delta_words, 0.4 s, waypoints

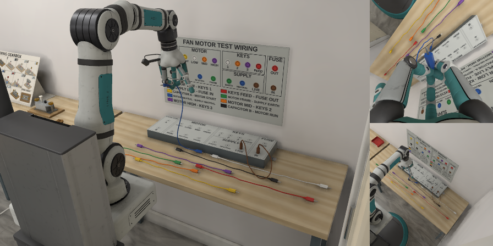R -61 484 1241, 7 100 2, 61 -6 79, 0, tips 0 -5 133, 9 -3 147, 6 5 134, -5 5 134, -110 -36 130. Base. Camera 814, -2 46 89, 100 5 0

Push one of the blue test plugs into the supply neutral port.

R right 80 near 90 cw 2 tipright 2 open 6t500517482i486505491m487485483r512486484l498499499 B500500500
